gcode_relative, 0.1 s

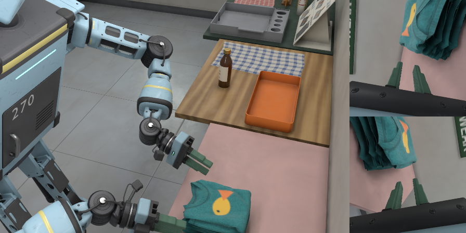R 594 -131 892, 92 26 -29, 30 -2 95, 24. L 596 105 894, 94 -14 -30, -30 1 -95, 25. Base. Camera 791 -704 1703, -28 75 -60, 94 35 0

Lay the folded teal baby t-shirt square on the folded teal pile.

T1 G91 G1 X-2.8 Y-1.1 Z2.7 A-0.2 B0.6 C0.0 S24.5
T2 G91 G1 X-2.4 Y0.7 Z2.2 A0.0 B0.7 C0.0 S25.1
